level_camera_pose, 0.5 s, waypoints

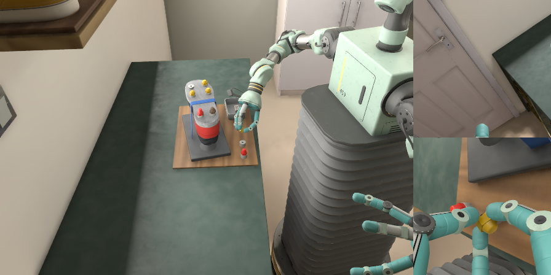R 85 853 1038, -39 64 -66, 36 77 53, 14, tips 0 -12 144, 15 5 145, -16 7 146. L 254 557 359, -96 7 27, 27 2 96, 142, tips 0 82 147, 71 -41 147, -71 -41 147. Base. Camera 927, -4 65 76, 100 6 0
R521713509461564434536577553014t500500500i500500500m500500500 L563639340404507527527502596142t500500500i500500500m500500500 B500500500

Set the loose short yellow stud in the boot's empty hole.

R521713509462565434590543490000t500502499i489499496m511497496 L564639340404507527527502596142
